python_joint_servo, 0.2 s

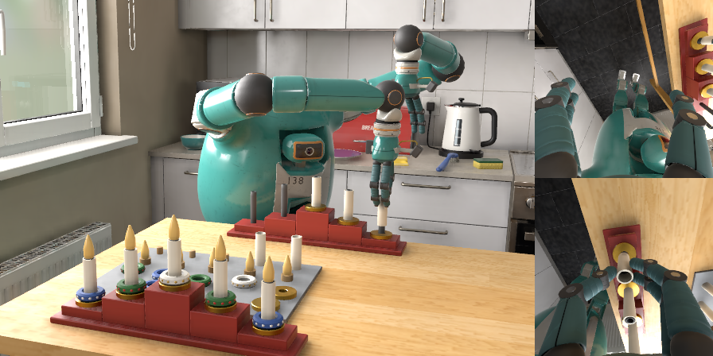R joints 106 44 -79 89 -77 88 -51, 482 -58 122, -1 1 -100, 47 -88 -1, 18, tips 0 -18 146, 12 16 147, -12 18 147. L joints 111 69 -62 117 -62 101 -1, 350 155 251, 1 0 -100, 19 -98 0, 126, tips 0 75 145, 12 -74 147, -12 -74 147. Torso joints 475. Base. Camera 1485 -1168 467, -78 60 -20, 61 79 1
right.servo_j([1.856, 0.767, -1.385, 1.552, -1.346, 1.534, -0.893])
right.gripper.move(0.018)
right.move_thumb(0.000, -0.018, 0.146)
right.move_index(0.012, 0.016, 0.147)
right.move_middle(-0.012, 0.018, 0.147)
left.servo_j([1.933, 1.197, -1.085, 2.048, -1.077, 1.766, -0.012])
left.gripper.move(0.126)
left.move_thumb(0.000, 0.075, 0.145)
left.move_index(0.012, -0.074, 0.147)
left.move_middle(-0.012, -0.074, 0.147)
torso.move(0.475)
base.move(0.000, 0.000, 0.000)

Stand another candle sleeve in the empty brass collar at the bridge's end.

right.servo_j([1.870, 0.842, -1.376, 1.566, -1.310, 1.571, -0.914])
right.gripper.move(0.034)
right.move_thumb(0.000, -0.030, 0.146)
right.move_index(0.012, 0.028, 0.147)
right.move_middle(-0.012, 0.029, 0.147)
left.servo_j([1.931, 1.192, -1.089, 2.046, -1.080, 1.764, -0.011])
